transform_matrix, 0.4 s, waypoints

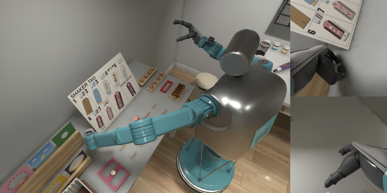R 502 58 423, 52 85 5, 80 -51 33, 96, tips 15 -12 123, 21 106 124, 4 106 125. L 414 714 1, 4 24 -97, -99 17 0, 3, tips 18 -33 106, 19 -59 108, 6 -43 69. Base. Camera -120 711 975, 50 -36 -79, -58 -82 0
right matrix: -0.308 0.796 0.521 0.502 0.134 -0.506 0.852 0.058 0.942 0.332 0.049 0.423; gripper: 0.096; thumb: 0.015 -0.012 0.123; index: 0.021 0.106 0.124; middle: 0.004 0.106 0.125
left matrix: -0.165 -0.985 0.041 0.414 -0.956 0.170 0.239 0.714 -0.242 0.001 -0.970 0.001; gripper: 0.003; thumb: 0.018 -0.033 0.106; index: 0.019 -0.059 0.108; middle: 0.006 -0.043 0.069
base: 0.000 0.000 0.000

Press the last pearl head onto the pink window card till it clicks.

right matrix: -0.308 0.796 0.521 0.502 0.134 -0.506 0.852 0.058 0.942 0.332 0.049 0.422
left matrix: -0.194 -0.980 0.051 0.411 -0.951 0.200 0.235 0.714 -0.240 -0.003 -0.971 0.013; gripper: 0.002; thumb: 0.018 -0.033 0.105; index: 0.019 -0.056 0.107; middle: 0.006 -0.043 0.068
